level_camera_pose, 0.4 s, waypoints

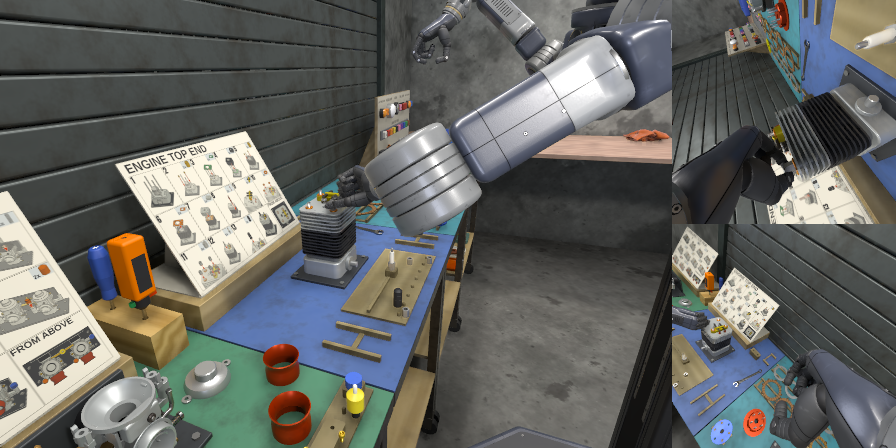R 271 -8 1169, -1 98 -18, -100 0 8, 12, tips 17 28 106, 18 66 108, 7 44 74, -10 41 66, -21 39 59. L -22 273 804, -92 37 16, -17 0 -99, 0, tips 15 -39 122, 16 -55 125, 7 -45 63, -10 -42 57, -22 -42 51. Base. Camera 457, -1 37 93, 100 4 0
R568498542499598482400500508012t500500500i500500500m500500500r500500500l500500500 L495568451408537516483500401000t500500500i500500500m500500500r500500500l500500500 B500500500

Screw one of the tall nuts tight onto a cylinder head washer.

R568498542499598482400500508013t501499500i499501500 L497568451412537529469500405000t506466480i509538475r499499499
